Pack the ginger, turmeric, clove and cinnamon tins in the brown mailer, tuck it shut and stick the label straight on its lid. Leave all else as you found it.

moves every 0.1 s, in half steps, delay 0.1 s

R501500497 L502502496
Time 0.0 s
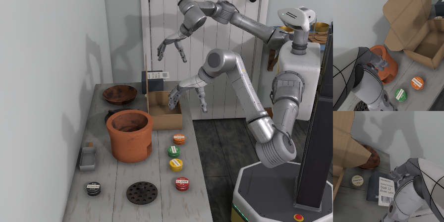C531 R504674664500600500405500533103t509490633i525612635m507613635r489613631e573637729 L520672549500600500595500468104t509510633i525388635m507387635r489387631e590683495

R501496497 L501498497
R502490496e498498504 L501490497e498478501
R503480498e498488504 L503482498e498470501
R503472498e498478504 L503472498e498460501
R501464497e497470502 L502464496e498452501
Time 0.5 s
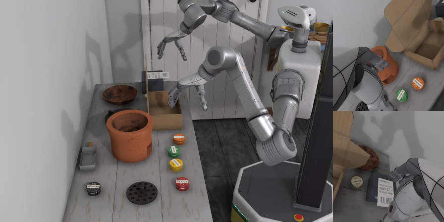C531 R505671664500600500405500533103t509490633i525612635m507613635r489613631e573635729 L520669549500600500595500468104t509510633i525388635m507387635r489387631e590681495

R501454497e498462501 L501456497e497444502
R502448496e500460500 L502450496e496438500
R502450496e500464500 L502450496e497440502
R501458497e497470502 L503458498e497448502
R501460497e497468502 L502460499e497448502
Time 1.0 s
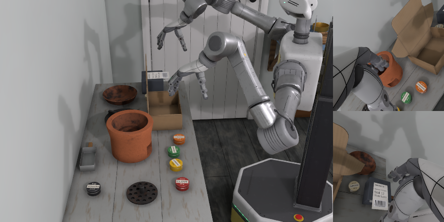C531 R505659664500600500405500533103t509490633i525612635m507613635r489613631e573624729 L520656549500600500595500468104t509510633i525388635m507387635r489387631e590669495

R501462497e498466504 L501462497e498448501
R502458496e498466504 L502462496e498446501
R503456498e498466504 L502460496e498446501
R502456496e498464501 L502456496e498444501
R501460497e498466501 L503458498e498444501
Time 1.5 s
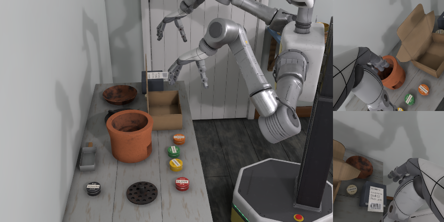C531 R505646664500600500405500533103t509490633i525612635m507613635r489613631e573610729 L520644549500600500595500468104t509510633i525388635m507387635r489387631e590655495

R501460497e497470502 L503462498e498448501
R502462496e498470504 L501464497e497450502
R502462496e498470504 L501464497e497450502
R502462496e498470504 L502464496e498450501
R501460497e498468504 L502462496e498448501
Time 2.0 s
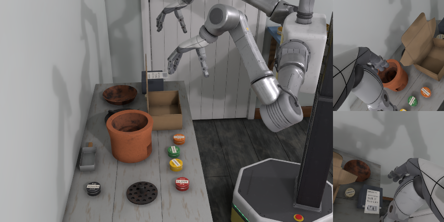C531 R504636664500600500405500533103t509490633i525612635m507613635r489613631e573600728 L520634549500600500595500468104t509510633i525388635m507387635r489387631e590645495

R501458497e498466504 L502458496e498444501
R502458496e498466504 L502458496e498444501
R503458498e498466504 L503458498e497444502
R502460496e498466504 L503460498e497446502
R502458496e497466502 L501458497e498444501
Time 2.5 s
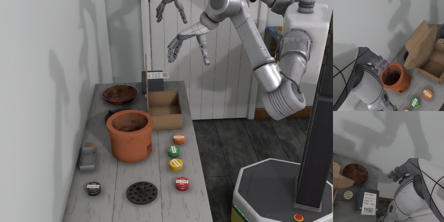C531 R504626664500600500405500533103t509490633i525612635m507613635r489613631e573591729 L520623549500600500595500468104t509510633i525388635m507387635r489387631e590636495

R502458496e497466502 L502458496e498442501
R502456496e497464502 L502458496e498442501
R502458496e498466504 L502460496e498446501
R502466496e496470505 L502468496e498450501
R501476497e496478505 L502478496e498460501
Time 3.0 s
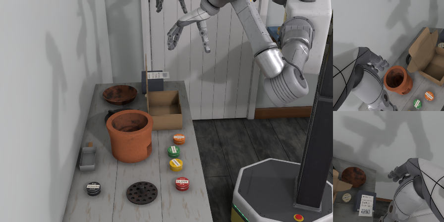C531 R505614664500600500405500533103t509490633i525612635m507613635r489613631e573579729 L520612549500600500595500468104t509510633i525388635m507387635r489387631e590624495

R501486497 L501486497
hold
hold
hold
hold
B500501502
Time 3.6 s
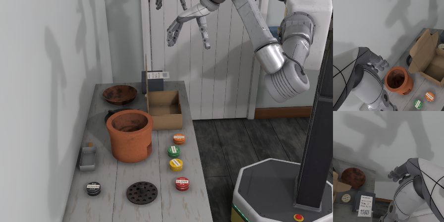C531 R504612664500600500405500533103t509490633i525612635m507613635r489613631e573575729 L520610549500600500595500468104t509510633i525388635m507387635r489387631e590621495

R502498496 B502504511
B505508527
B508513543
B509518556
B511521564
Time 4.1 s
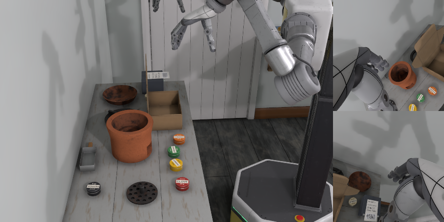C531 R500612651500600499403500526103t509490633i525612635m507613635r489613631e564575720 L524609538500600499597500475104t509510633i525388635m507387635r489387631e598621488

B511522568
B511522568
B509521563
B508517551
B507512537
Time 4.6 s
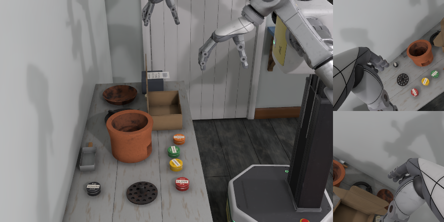C531 R494611604500600499400500502103t509490633i525612635m507613635r489613631e538575684 L544609499500600499600500498104t509510633i525388635m507387635r489387631e627621468

B504506521
hold
hold
hold
hold
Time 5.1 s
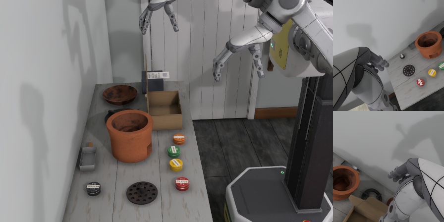C531 R493612589500600500400500495103t509490633i525612635m507613635r489613631e532576672 L551609489500600500600500506104t509510633i525388635m507387635r489387631e636621464

hold
hold
hold
hold
hold
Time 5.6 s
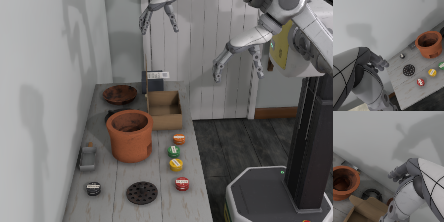C531 R493612588500600500400500495103t509490633i525612635m507613635r489613631e532576672 L551609488500600500600500506104t509510633i525388635m507387635r489387631e636621464

hold
hold
Lr500509501
Lr499540495
L503502498i501500500r500566467
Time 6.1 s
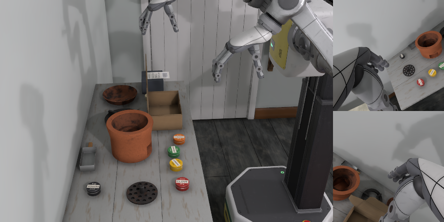C531 R493612588500600500400500495103t509490633i525612635m507613635r489613631e532576672 L551610488500600500600500506104t509510633i525388635m507387635r489388632e636621464

Lr500557446
Lr502529451
Lr501506473
Lr501499490
Lr500499495
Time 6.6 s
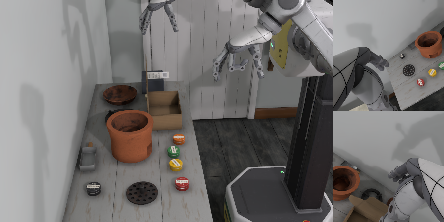C531 R493612588500600500400500495103t509490633i525612635m507613635r489613631e532576672 L551610488500600500600500506104t509510633i526388635m507387635r489457576e636621464

Lr500499497
Rr500491501
Rr499460495
Ri501500500r500434467
Rr500443446
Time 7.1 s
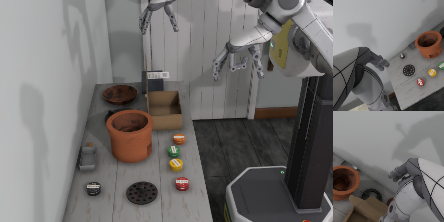C531 R493612588500600500400500495103t509490633i525612635m507613635r488599632e532576672 L551610488500600500600500506104t509510633i526388635m507387635r489456572e636621464

Rr502471451
Rr501494473
Rr501500490
Rr500501495
R502502496r500501497
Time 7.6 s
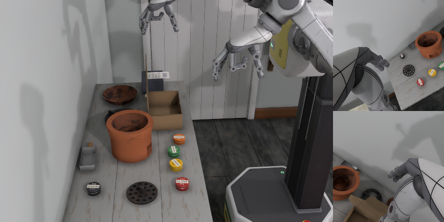C531 R493612588500600500400500495103t509490633i526612635m507613635r489543575e532576672 L551610488500600500600500506104t509510633i526388635m507387635r489456572e636621464

R507506492495500496500
R513514483488502491500r500500499
R522520474477502484500e490524531
R530526464467504475500e489530532
R538526455459508466500e486540536
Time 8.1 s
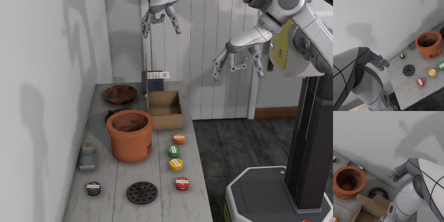C531 R497615584509599488400509495103t509490633i526612635m507613635r489543571e530580674 L551610488500600500600500506104t509510633i526388635m507387635r489456572e636621464

R547524445449512456500e483554538
R552514442441518446500e482564545
R554498441434524434500e482574545
R550478443431530420500e485580550
R537458453427536406500e488590555
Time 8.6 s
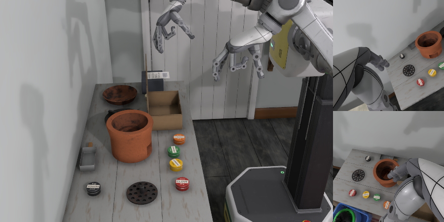C531 R509617569540573445411546496103t509490633i526612635m507613635r489543571e527591678 L551610488500600500600500506104t509510633i526388635m507387635r489456572e636621464

R516436468427544394500e492602558
R484422488426548381500e497608562
R450414513427550366500e504606562
R413416541429550356500e512610565
R384424572430546351500e518608563
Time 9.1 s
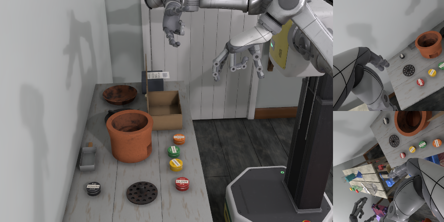C531 R509596562532476408484594469103t509490633i526612635m507613635r489543571e525614689 L551610488500600500600500506104t509510633i526388635m507387635r489456572e636621464

R365438599430542347500e524604562
R363452619428536348500e528586565
R375466632429530354500e531568565
R399478633432524362500e531550565
R429488624438520372500e529534562
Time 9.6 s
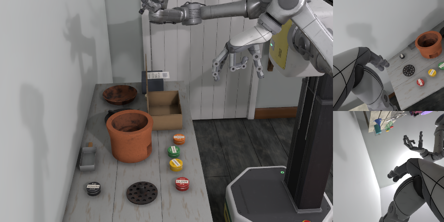C531 R468578595427456449555505417103t509490633i526612635m507613635r489543571e532635707 L551609488500600500600500506104t509510633i526388635m507387635r489456572e636621464

R461506604448516382500e527516563
R488520588457514393500e526506561
R506536575467514399500e526502557
R518556568477514405500e527500554
R525574567487518410500e529494557
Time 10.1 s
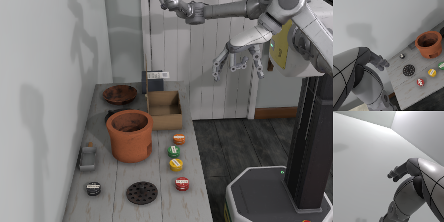C531 R460584619409522465514436424103t509490633i526612635m506613635r489543571e536636717 L551610488500600500600500506104t509510633i526388635m507387635r489456572e636621464

R526590568497520414500e530488559
R524598574504522419500e531488558
R525600580510524425500e530482556
R527598583513526430500e531482554
R530590584516526435500e530486547
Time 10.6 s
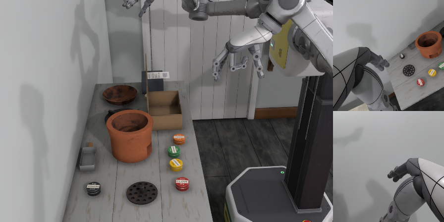C531 R467610640444580477452446430103t509490633i526612635m506613635r489543571e542633729 L551610488500600500600500506104t509510633i526388635m507387635r489456572e636621464

R533576580515522443500e531486545
R533566573515520450500e527486540
R532552563513516458500e523488533
R529538550510512466500e520490527
R523524535509510476500e517494522
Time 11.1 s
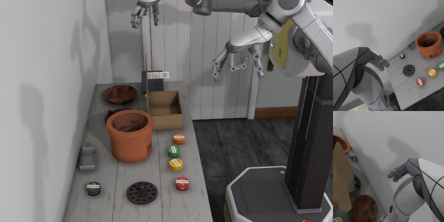C531 R477631662487599495422487439103t509490633i526612635m506613635r489543571e547630738 L551610488500600500600500506104t509510633i526388635m507387635r489456572e636621464

R516514521507506484500
R509506508
hold
hold
hold
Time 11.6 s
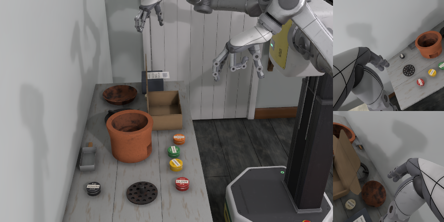C531 R481635668500600500418500443103t509490633i526612635m506613635r489543571e549628740 L551610488500600500600500506104t509510633i526388635m507387635r489456572e636621464

hold
R502502496
R503502494
hold
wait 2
R501512495499502498500t501505501i500496501m500496500 L495520499500502500500t501495501i500504501m500503500
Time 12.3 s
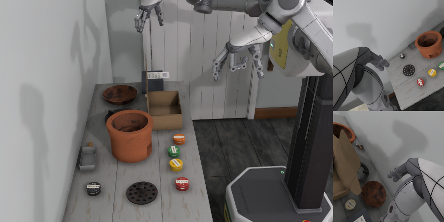C531 R481635667500600500418500443103t509490633i526612635m506613635r489543571e549628740 L551610488500600500600500506104t509510633i526388635m507387635r489456572e636621464

R498528492498502497500t501509501i500493501m500493500 L487540501500506500500t501491501i500508501m500507500
R493542488496500498500t502511500i500490500m500490500 L476564502500508500500t502489500i500510500m500510500
R490550487495500496500t502510500i500490500m500490500 L468580505501510502500t502490500i500510500m500511500
R489558485495502496500t502509500i500491499m500489500 L462590506501512502500t502491500i500509500m500511500
R488564484494502497500t502510500i500491500m500489500 L462594506501514502500t501495500i500510500m500511500
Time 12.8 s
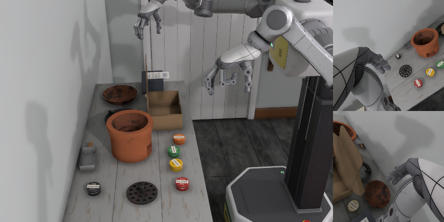C531 R479644665503600497417501444081t511503634i526600636m506601635r489543571e549633739 L544624489500600500600500499082t511497634i526400636m506399635r489456572e637627464

R488570484494500497500t501505500i500490500m500489500 L462598506501514502500t501495500i500503500m500505500
R488572484493500495500t501504500i500495500m500495500 L462598506501514502500t501496500i500503500m500505500
R489572481493502495500t500499500i500501500m501500500 L460598507499514503500t500499500i500499500m501500500
R490572483493502495500t500506500i500499500m500498500r500500499 L460596507499514503500t500496500i500503500m500503500r500500499
R493574483493500495500t500501500m500498500r501500500 L460596507501514502500t500499500i500499500m500501500
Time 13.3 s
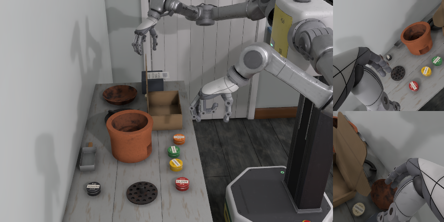C531 R475663661507599490417501444065t512510634i526592636m507591635r489543571e550644736 L533650492500600500599500486068t512491634i526407636m507408635r489456572e636636465

R493572483494500497500i500499500m500499500r500500501 L462596506501514502500t500498500i500503500
R496572481494500497500t500507500i500496500m500496500r500500499 L462598506501512502500t500494500m500503500
R500572484493502495500t500501500i500499500m500499500r499500500 L459598505499512503500t500499500i500499500m500501500
R504570484493502495500 L460596507499514503500i500499500
R510568485494500497500m500502500r500500501 L460596507501514502500i500501500m500499500
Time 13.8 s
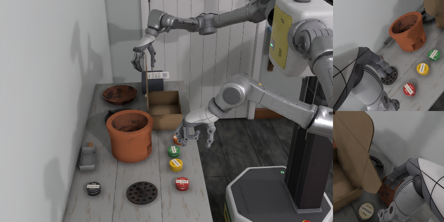C531 R474682657512598483417501445056t513515634i526588636m507587635r489543571e553655733 L522675494500600500597500474062t512487634i526408636m507410635r489456571e631646468

R514562485494498497500m500501500 L460592507501512502500
R515554487494500497500 L464588505499512503500t500501500
R513544490 L471570503499510503500
R512532493497500499500 L480550502498506501500
R509518495 L491526501498504501500
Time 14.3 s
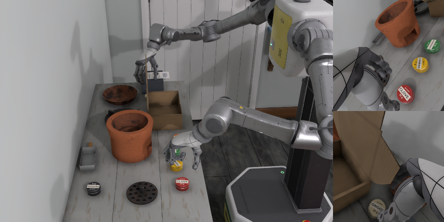C531 R477697654515597479417500444059t512513634i526589636m507589635r489543572e557664731 L513696496500600500593500464063t512489634i526410636m507410635r489456571e623657472

L497510499
L501502497501500502500
hold
L502504496
L502514496
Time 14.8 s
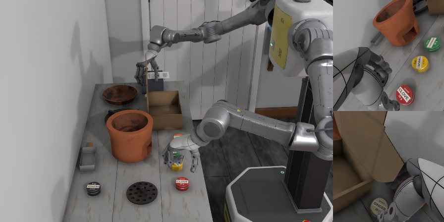C531 R477698653515596478417500444059t512513634i526589636m507589635r489543572e558666731 L512698496500600500593500463063t512489634i526410636m507410635r489456571e621659473

L503530498
L504550500
L504564500
L503566498
L501558497
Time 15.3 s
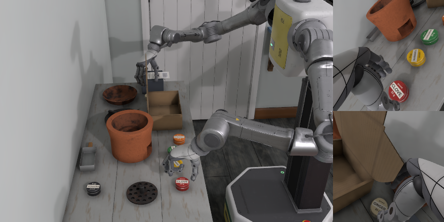C531 R477698653515596478417500444059t512513634i526589636m507589635r489543572e558666731 L512710496500600500593500463063t512489634i526410636m507410635r489456571e622664475

L502546499
L502534499
L503520498
hold
hold
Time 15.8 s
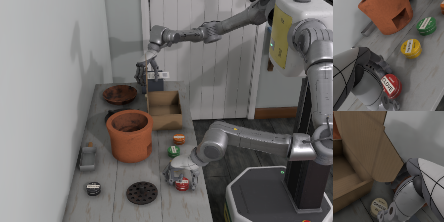C531 R477698653515596478417500444059t512513634i526589636m507589635r489543572e558666731 L512718496500600500593500463063t512489634i526410636m507410635r489456571e623668478

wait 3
L502502496
hold
L502504496
hold
hold
Lt500498500m500502500
Lt501495500i500504500m500505500
hold
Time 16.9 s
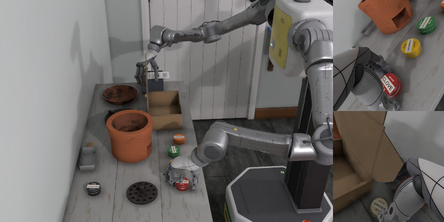C531 R477698653515596478417500444059t512513634i526589636m507589635r489543572e558666731 L512719496500600500593500463063t512489634i526410636m507410635r489456571e623668478

Lt501495500i500504500m500505500
Lt501496500i500505500m500505500
Lt501496500i500506500m500505500
Lt501497500i500506500m500505500
Lt501497500i500506500m500505500
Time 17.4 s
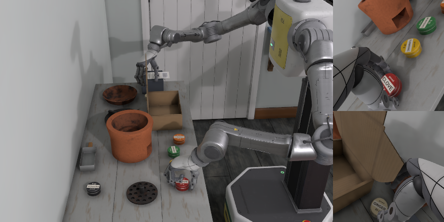C531 R477698653515596478417500444059t512513634i526589636m507589635r489543572e558666731 L512719496500600500593500463048t513481634i526417636m507418635r489456571e623668478

Lt500501500i500507500m500501500
Lt500498500i500502500m500501500
Lt501490499i499504499m500504499r500500499
Lt502482497i499506498m500507498r500500497
Lt501481497i499508498m500508498
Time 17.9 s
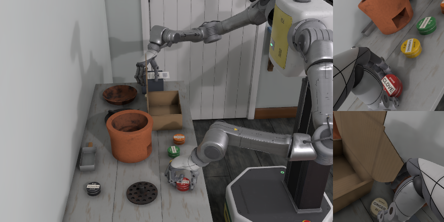C531 R477698653515596478417500444059t512513634i526589636m507589635r489543572e558666731 L512719496500600500593500463045t513481634i526421636m507421636r489456571e623668478

Lt501481496i499510498m500509497r500500497
Lt501482497r500500497
Lt501482497r500500497
Lt501482497r500500497
Lt501482497i499510498r500499497
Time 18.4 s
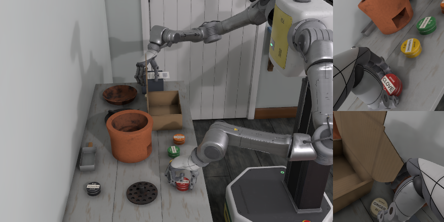C531 R477698653515596478417500444059t512513634i526589636m507589635r489543572e558666731 L512719496500600500593500463042t514480634i526421636m507421635r489456565e623668478

L501498497t501482497r500499497
L501482497t501482496r500499497e493500500
L501462502t501482496
L502446520500502500500t501482496r500499498
L499440542500504500500t501482497
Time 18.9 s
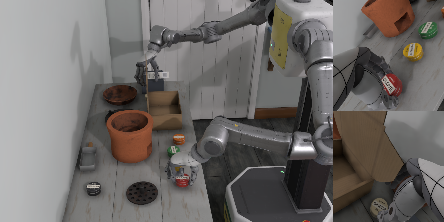C531 R477698653515596478417500444059t512513634i526589636m507589635r489543572e558666731 L512713497499600500593500463042t514480634i526421636m507422635r489455561e623667477

L494456570500506500500t501482497r500499499
L490474591502508499500t501482497
L489480601502508499500t501482496
L490482603500508500500t501482496
L492482602501508502500t501482496
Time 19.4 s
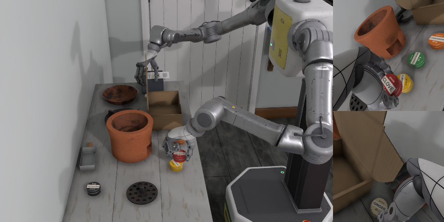C531 R477698653515596478417500444059t512513634i526589636m507589635r489543572e558666731 L509702522500600500590500457042t514480634i526421636m507422635r489454560e614669480

L491482604501508502500t501482497
L490482603500508500500t501482497e431530545
L487484602502508499500t501482497
L487484602503510501500t501482496
L487486602501510502500t501482496
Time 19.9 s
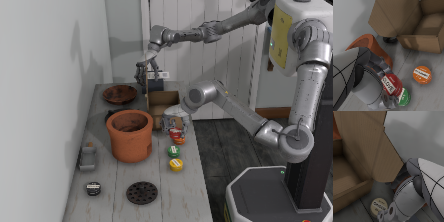C531 R477698654515596478417500444059t512513634i526589636m507589635r489543572e558666731 L506698547500600500587500451042t514480634i526421636m507422635r489454560e602674487

L486486603501508502500t501482496
L483486602502508499500t501482497
L483488602502508499500t501482497
L481492603501508502500t501482497
L478496603501508502500t501482496m500508498
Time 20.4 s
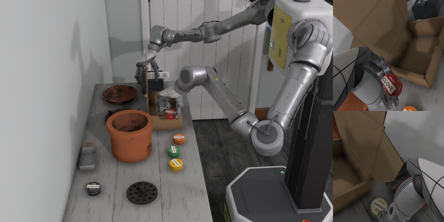C531 R477698653515596478417500444059t512513634i526589636m507589635r489543572e558666731 L501694576500600500583500444042t514480634i526421636m507422635r489454560e584678501

L477500601500508500500t501482496
L475504597502508499500t501482496
L476506590503506501500t501482497
L479506572501504502500t501482497
L485504550501504502500t501482497
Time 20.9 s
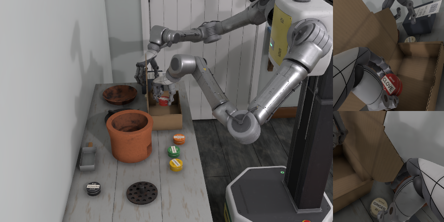C531 R477698654515596478417500444059t512513634i526589636m507589635r489543572e558666731 L495695602500600500579500439042t514480634i526421636m507421635r489454560e568679520

L493502525t501482497
Lt501482496
Lt501482496
Lt501482496
R503504498 L502504496t501482497
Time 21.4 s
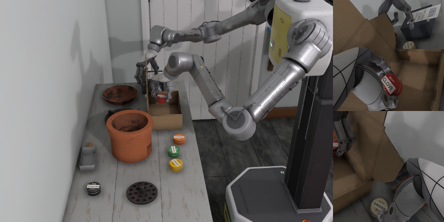C531 R477698653515596478417500444059t512513634i526589636m507589635r489543572e558666731 L493695607500600501578501438042t514479634i526421636m507421635r489454560e564679525

R502520499 L502520499t501482497
R501538497 L502538499t501482497
R501558497 L502560499t501482496
R502570496 L503576498500500500500t501482496
R504562495 L502570496t501482496
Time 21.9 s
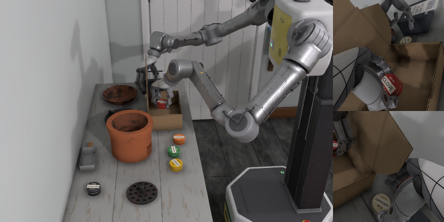C531 R477707653515596478417500444059t512513634i526589636m507589635r489543572e560669729 L493704607500600500578500438042t514479634i526421636m507421635r489454560e567682526

R504544495500500500500 L502556496t501482497
R505532493 L502544499t501482497
R505528493 L502536499t501482497
L502520499t501482496
R503506498 Lt501482496
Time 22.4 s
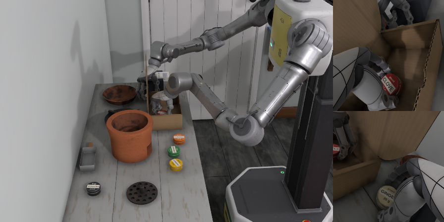C531 R477718652516596478417501444059t512513634i526589636m507589635r489543572e562674727 L493717607500600500578500438042t514480634i526421636m507421635r489454560e572687527

Lt501482496
Lt501482497
Rt500502500i500498500m500498500 Lt501486498i499508499m500506499
R501500497t501505500i500495500m500495500 Lt500495500i500503500m500502500
Lt500501500i500499500m500499500
Rt501505500i500495500m500495500
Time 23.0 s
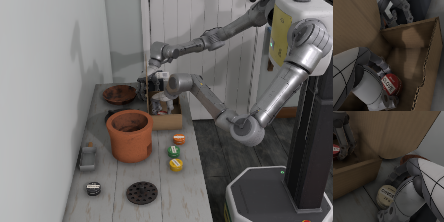C531 R477718653515596478417500444056t513515634i526587636m507587635r489543572e562674727 L493718607500600500578500438043t514480634i526421636m507421636r489454560e572687527

Rt501504500i500495500m500495500 Li500499500m500499500
Rt501504500i500495500m500495500 Lt500500499i500499500m500499500
Ri500494500m500495500 Lt500502500i500497500m500497500
Rt500499500i500494500m500501500 Lt499504500i500496500m500496500
Rt500501500i500499500m500499500 Li500496500m500496500r500501501
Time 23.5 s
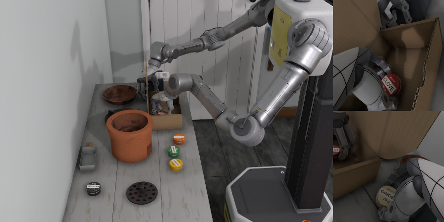C531 R477718652515596478417500444044t513519634i526579636m507581636r489543572e562674727 L493717607500600500578500438047t513482634i526419636m507419636r489454560e572687527

Rt501508499i499498499m500496499r500500499 Lt500501500r500502505
Rt501516497i499495498m500493498r500500497 Lt500499500i499499500r500503507
Rt502519496i499492498m500491497 Lr500502507
Rt501518497r500500497 Lr500501506
Rt501517497i499491499m500491498r500500497 Lr500500504
